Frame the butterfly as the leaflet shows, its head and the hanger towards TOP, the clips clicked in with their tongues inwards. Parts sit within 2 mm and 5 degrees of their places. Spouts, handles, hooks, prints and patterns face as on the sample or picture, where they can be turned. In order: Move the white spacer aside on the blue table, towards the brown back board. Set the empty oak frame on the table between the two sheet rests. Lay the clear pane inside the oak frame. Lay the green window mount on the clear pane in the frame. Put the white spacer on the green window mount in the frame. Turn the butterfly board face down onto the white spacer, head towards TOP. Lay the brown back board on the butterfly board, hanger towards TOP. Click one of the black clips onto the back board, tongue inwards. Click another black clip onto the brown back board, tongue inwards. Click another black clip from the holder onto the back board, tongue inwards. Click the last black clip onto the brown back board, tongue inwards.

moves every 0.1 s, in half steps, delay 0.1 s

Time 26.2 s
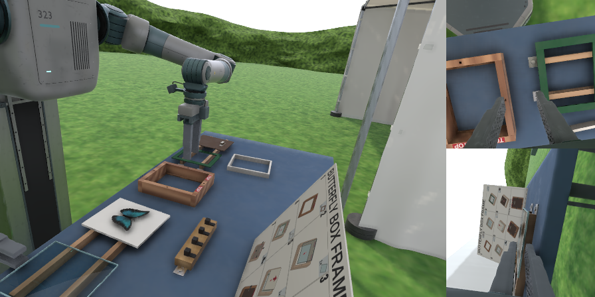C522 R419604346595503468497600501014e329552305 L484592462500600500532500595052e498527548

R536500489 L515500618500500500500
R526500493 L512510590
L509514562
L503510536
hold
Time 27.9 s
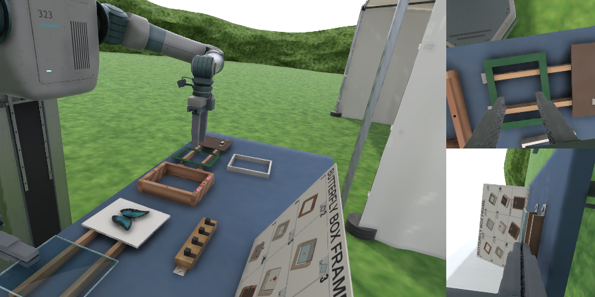C522 R425600345595504468497600501002e330550304 L487593483500600500532500595052e488523568

R535458617e519594552
R543478645504500502500e526632583
R548488655504500502500e531648607
R548492659504498504500e535646623
R548494661504498504500e541640637
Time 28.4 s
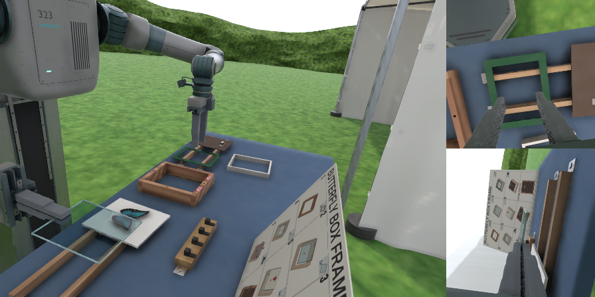C522 R432592367594506467495600503002e333568315 L487593483500600500532500595052e488523568

R548494661504498504500e547630647
R548494661504498504500e550618657
R550494661504498502500e554604663
R550494661506498502500e556590667
R550494659506498502500e556574669
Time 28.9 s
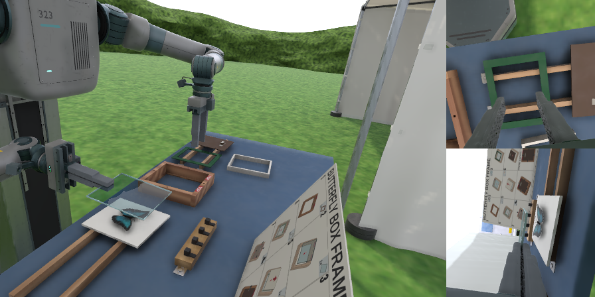C522 R442592399594509467492600506002e342594345 L487593483500600500532500595052e488523568

R548496657504498504500e556560667
R544502651e554544657
R541506639502498502500e551530639
R531508609
R522506577 L498498498
